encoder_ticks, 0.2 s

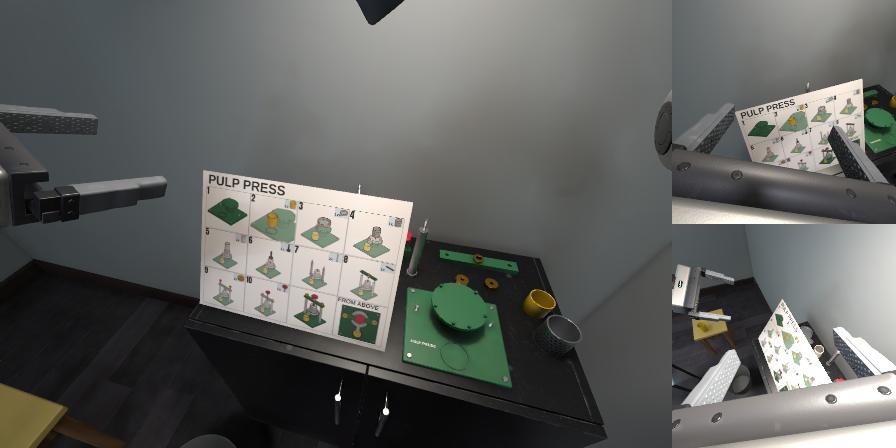R joints 94 40 -24 128 -89 105 30, 345 -121 568, 66 52 -55, 71 -67 22, 110. L joints 40 53 -11 138 -110 71 1, 426 147 424, 69 -61 -39, -72 -63 -30, 110. Torso joints 480. Base. Head -12 42. Camera 122 -18 561, 73 -16 -67, -21 -98 0
3118,2504,1770,3500,1037,3239,2393,110,2502,2650,1923,3618,800,2851,2059,110,480,0,0,2048,1907,2522

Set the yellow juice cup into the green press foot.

3119,2503,1769,3499,1035,3238,2394,110,2500,2652,1926,3619,801,2850,2058,110,480,7,-1,2025,1907,2522
